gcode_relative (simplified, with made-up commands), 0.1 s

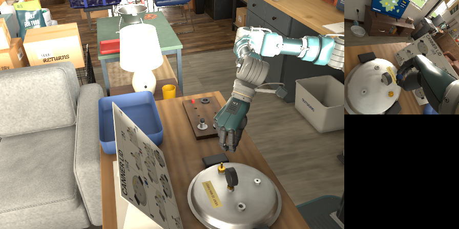R 611 32 213, -1 0 -100, 89 46 -1, 11, tips 15 33 124, 24 59 126, 6 60 125, -10 43 56, -22 42 51. Base. Camera 989 662 829, -25 -79 -57, -94 34 -6

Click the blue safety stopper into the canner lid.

G91 G1 X3.1 Y14.9 Z-17.8 A0.1 B0.0 C0.3 S0.0
